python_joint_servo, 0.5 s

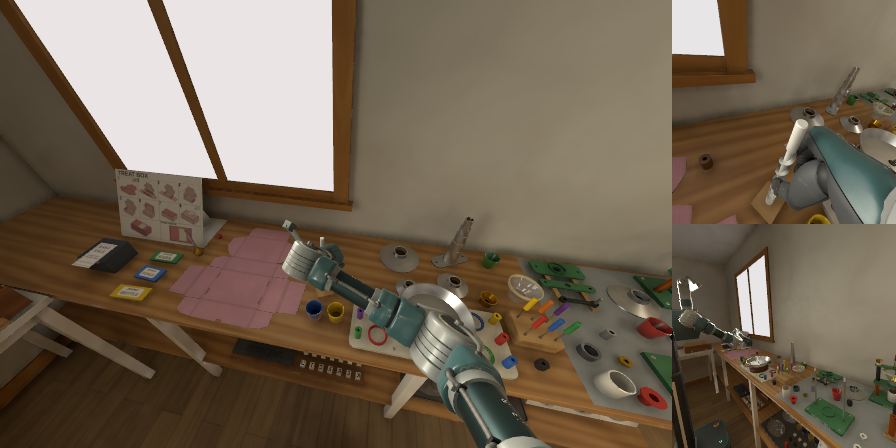R joints 52 -2 -73 82 6 -96 119, 572 166 164, 28 30 -91, 73 -68 0, 4, tips 15 33 124, 15 61 125, 6 44 71, -10 40 63, -21 39 56. Torso joints 797. Base. Camera 136 19 727, 73 18 -66, 23 -97 0
arm.servo_j([0.910, -0.035, -1.269, 1.439, 0.101, -1.682, 2.082])
arm.gripper.move(0.004)
arm.move_thumb(0.015, 0.033, 0.124)
arm.move_index(0.015, 0.061, 0.125)
arm.move_middle(0.006, 0.044, 0.071)
arm.move_ring(-0.010, 0.040, 0.063)
arm.move_little(-0.021, 0.039, 0.056)
torso.move(0.797)
base.move(0.000, 0.000, 0.000)

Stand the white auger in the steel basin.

arm.servo_j([0.981, 0.158, -1.241, 1.723, 0.232, -1.776, 2.038])
arm.gripper.move(0.000)
arm.move_thumb(0.017, 0.049, 0.118)
arm.move_index(0.019, 0.045, 0.119)
arm.move_middle(0.006, 0.044, 0.065)
arm.move_ring(-0.010, 0.041, 0.058)
arm.move_little(-0.021, 0.039, 0.053)
